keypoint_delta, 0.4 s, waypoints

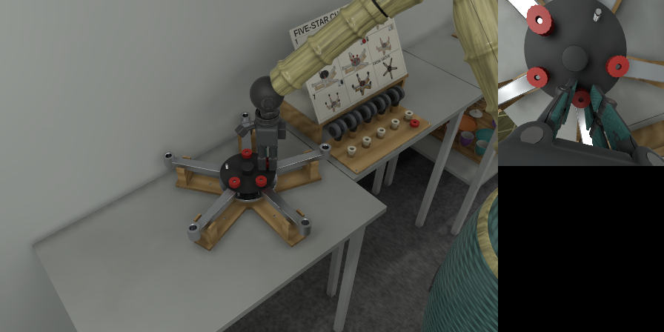R 13 922 936, 0 100 0, 9 0 100, 26. Camera 1033, -3 71 70, 100 4 0

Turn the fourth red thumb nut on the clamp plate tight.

R499501500476500524529501474
